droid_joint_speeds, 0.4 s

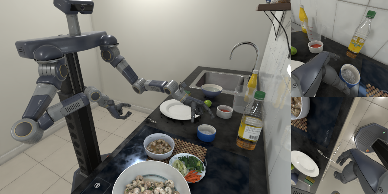R joints 64 52 -106 129 -129 61 -11, 359 -1 1004, 30 93 -20, 5 -23 -97, 26, tips 15 26 124, 23 68 125, 6 68 125, -10 40 66, -22 39 59. L joints 11 45 -34 63 2 -48 88, 746 120 988, 53 -53 -67, -71 -71 0, 96, tips 15 12 123, 24 -106 124, 6 -107 126, -10 -40 66, -21 -39 60. Torso joints 640. Camera 869 -662 1489, -46 77 -44, 87 50 -3

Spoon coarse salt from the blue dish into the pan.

[-0.01, -0.12, -0.20, -0.16, -0.19, -0.15, -0.03, 0.69, 0.000, -0.005, 0.001, 0.000, 0.005, 0.000, 0.000, 0.005, 0.000, 0.000, 0.000, 0.000, 0.000, 0.000, 0.000, 0.00, 0.00, 0.00, 0.00, 0.00, 0.00, 0.00, 0.00, 0.000, 0.000, 0.000, 0.000, 0.000, 0.000, 0.000, 0.000, 0.000, 0.000, 0.000, 0.000, 0.000, 0.000, 0.000, 0.000]
